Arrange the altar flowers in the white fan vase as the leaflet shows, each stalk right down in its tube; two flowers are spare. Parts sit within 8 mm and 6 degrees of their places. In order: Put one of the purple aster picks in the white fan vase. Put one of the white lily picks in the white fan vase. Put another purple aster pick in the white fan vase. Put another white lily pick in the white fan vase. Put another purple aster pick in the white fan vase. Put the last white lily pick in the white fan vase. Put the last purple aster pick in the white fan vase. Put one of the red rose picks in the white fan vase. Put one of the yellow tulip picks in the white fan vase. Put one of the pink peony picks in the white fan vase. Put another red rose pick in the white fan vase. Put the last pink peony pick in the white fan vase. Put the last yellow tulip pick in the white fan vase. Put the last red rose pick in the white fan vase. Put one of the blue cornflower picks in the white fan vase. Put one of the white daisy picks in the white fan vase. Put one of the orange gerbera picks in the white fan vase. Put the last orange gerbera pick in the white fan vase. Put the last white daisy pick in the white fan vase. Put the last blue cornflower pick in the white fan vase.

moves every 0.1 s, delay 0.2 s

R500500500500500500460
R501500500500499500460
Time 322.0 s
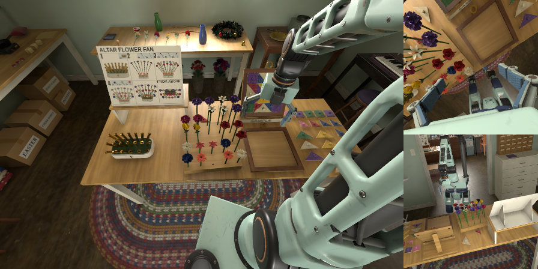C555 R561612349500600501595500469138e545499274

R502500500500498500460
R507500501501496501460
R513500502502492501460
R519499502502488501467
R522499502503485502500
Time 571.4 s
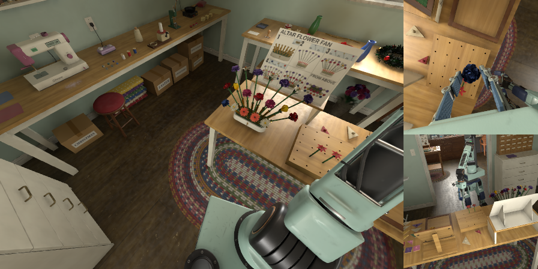C555 R670630321513599501496501400052e588521291

R454499486505498502500
R457500496507498502500
R459501510511497502500
R460501522515497503500
R460502528517497503500
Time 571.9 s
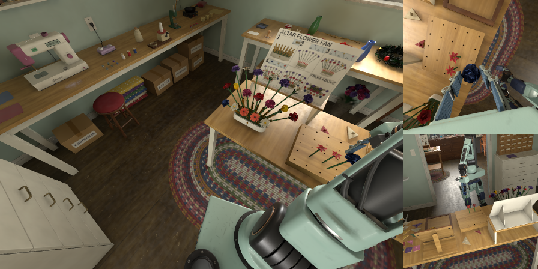C555 R646630317512598514500514401052e574507278

R461504531517497503500
R461505533518497503500
R462506534518497503500
R463507534518497503500
R464509533518498503500
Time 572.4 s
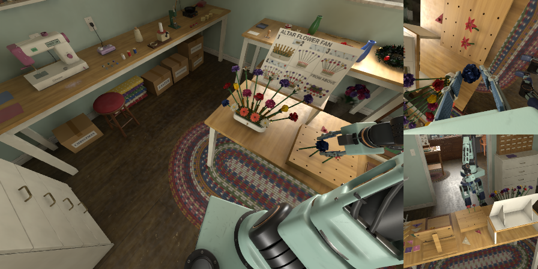C555 R624632334506589545504545411052e573504269

R467510533517498502500
R470510532516498502500
R476512530512498502500
R483515527509499501500
R489514520505499500500
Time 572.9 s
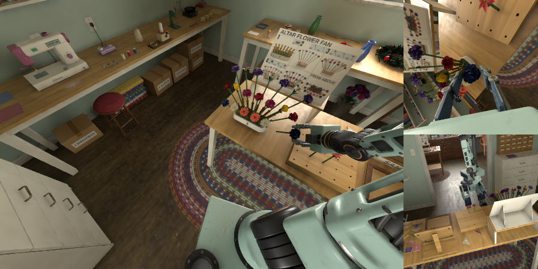C555 R606638351500573568505568427052e585509268

R495510512
R498505506501500500500
R499502503
R500501502
hold
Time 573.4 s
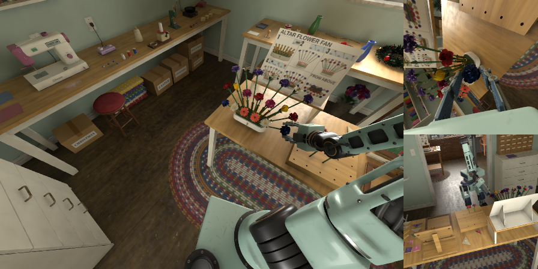C555 R603643357499570571505571430052e589514275

R500500500
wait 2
R500501501
R500502501
R500504503
R499507505500500501500
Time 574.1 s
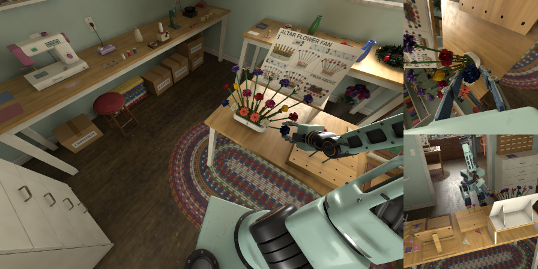C555 R603643358499570571505571430052e589514275

R499508507
R498508507
R497510509
R498511512
R497513513
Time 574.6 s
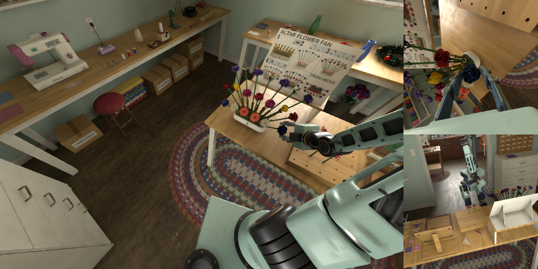C555 R602647361499570571505571430052e592517279

R497513513
R497512512
R497510509
R499506506
R499503503
